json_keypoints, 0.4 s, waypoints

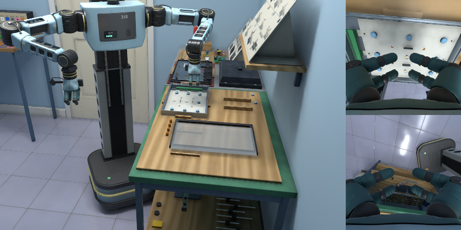R 372 -290 110, -1 -1 -100, -97 26 0, 28, tips 19 -22 109, 19 22 109, -19 23 109, -19 -23 109. L 374 330 109, -1 4 -100, 90 -44 -3, 19, tips 19 18 109, 19 -17 109, -19 -17 109, -19 17 109. Base. Camera 1775 -389 777, -81 35 -47, 38 92 2
{"right": {"points": [373.2, -288.3, 230.3, 395.8, -296.1, 110.2, 349.0, -283.7, 110.4], "thumb": [18.6, -22.3, 109.2], "index": [18.6, 22.4, 109.1], "middle": [-18.6, 22.7, 108.9], "ring": [-18.6, -22.7, 109.0]}, "left": {"points": [375.4, 326.2, 228.5, 391.2, 321.8, 108.0, 356.6, 339.0, 109.1], "thumb": [18.6, 17.6, 109.1], "index": [18.6, -17.4, 109.2], "middle": [-18.6, -17.3, 109.4], "ring": [-18.6, 17.5, 109.4]}, "base": [0.0, 0.0, 0.000]}

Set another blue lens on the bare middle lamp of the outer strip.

{"right": {"points": [372.9, -287.6, 230.5, 395.8, -295.5, 110.5, 348.8, -283.0, 110.6], "thumb": [18.6, -22.3, 109.1], "index": [18.6, 22.1, 108.9], "middle": [-18.6, 23.3, 109.5], "ring": [-18.6, -22.6, 109.0]}, "left": {"points": [390.7, 465.1, 209.0, 404.1, 484.2, 89.8, 366.2, 490.4, 92.8], "thumb": [18.6, 17.6, 109.0], "index": [18.6, -17.2, 109.1], "middle": [-18.6, -17.4, 109.3], "ring": [-18.6, 17.6, 109.3]}, "base": [-0.2, 0.2, -0.001]}
